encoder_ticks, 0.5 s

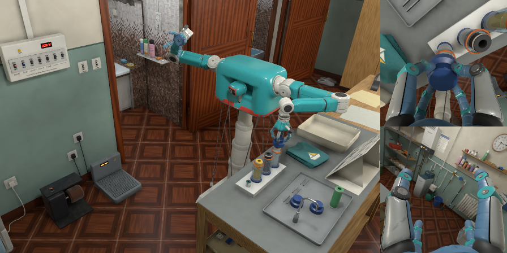R joints 45 82 15 130 -102 63 -32, 413 -291 1446, 90 44 -7, 39 -86 -33, 126, tips 0 -73 123, 72 0 123, 0 72 123, -72 0 123. L joints -10 94 12 138 -85 88 60, 256 408 1036, -1 0 -100, 97 24 -1, 42, tips 0 27 123, 28 0 123, 0 -29 123, -28 0 123. Torso joints 513. Base. Camera 1658 1071 1996, -61 -60 -52, -71 71 2
2565,2982,2219,3522,887,2764,1683,126,0,-73,123,72,0,123,0,72,123,-72,0,123,1940,3123,2180,3615,1084,3052,2727,42,0,27,123,28,0,123,0,-29,123,-28,0,123,513,0,0,2048

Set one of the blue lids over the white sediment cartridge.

2565,2982,2220,3522,887,2764,1683,126,0,-73,123,72,0,123,0,72,123,-72,0,123,1969,3125,2114,3615,1057,3024,2731,27,0,7,114,1,0,110,0,-1,109,-1,0,110,513,0,0,2048
